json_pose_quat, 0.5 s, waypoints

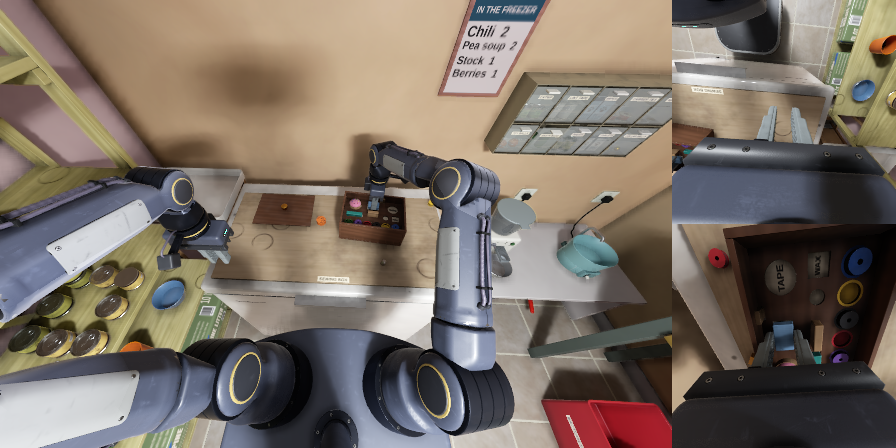R 630 -121 98, 0 0 -100, -99 12 0, 27. L 293 289 262, 0 0 -100, 1 100 0, 20. Base. Head 2 53. Camera 47 3 737, 60 2 -80, 4 -100 0
{"right": {"position": [0.630, -0.121, 0.098], "rotation": [0.001, 0.664, -0.748, 0.003], "gripper": 0.027}, "left": {"position": [0.293, 0.289, 0.262], "rotation": [0.001, -0.003, -1.000, 0.002], "gripper": 0.020}, "base": [0.000, 0.000, 0.000], "head": [0.036, 0.926]}

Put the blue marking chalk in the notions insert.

{"right": {"position": [0.630, -0.121, 0.090], "gripper": 0.043}}
